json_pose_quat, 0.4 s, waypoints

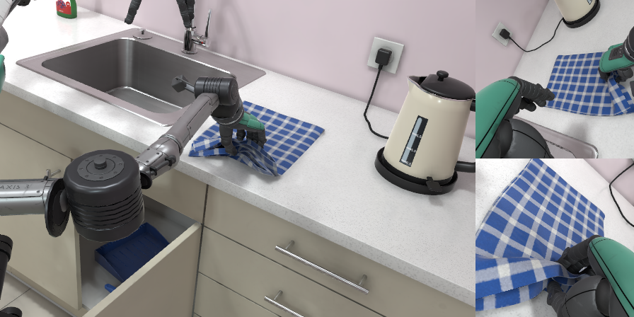R 645 68 925, 4 3 -100, 74 67 5, 0, tips 18 51 115, 21 65 124, 4 65 123, -12 68 122, -27 70 109. L 485 187 1175, 0 0 -100, -100 0 0, 96, tips 15 12 123, 21 -106 124, 4 -106 125, -13 -107 122, -28 -104 102. Camera 361 -842 1485, 26 82 -51, 96 -23 13
{"right": {"position": [0.645, 0.068, 0.925], "rotation": [0.014, 0.407, 0.913, 0.024], "gripper": 0.000, "thumb": [0.018, 0.051, 0.115], "index": [0.021, 0.065, 0.124], "middle": [0.004, 0.065, 0.123], "ring": [-0.012, 0.068, 0.122], "little": [-0.027, 0.070, 0.109]}, "left": {"position": [0.485, 0.187, 1.175], "rotation": [0.000, 0.707, -0.707, 0.000], "gripper": 0.096, "thumb": [0.015, 0.012, 0.123], "index": [0.021, -0.106, 0.124], "middle": [0.004, -0.106, 0.125], "ring": [-0.013, -0.107, 0.122], "little": [-0.028, -0.104, 0.102]}}

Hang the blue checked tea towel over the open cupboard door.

{"right": {"position": [0.645, 0.064, 0.972], "rotation": [0.012, 0.420, 0.907, 0.021], "thumb": [0.019, 0.068, 0.107], "index": [0.020, 0.043, 0.116], "middle": [0.005, 0.054, 0.121], "ring": [-0.012, 0.061, 0.122], "little": [-0.027, 0.063, 0.109]}, "left": {"position": [0.486, 0.187, 1.174]}}
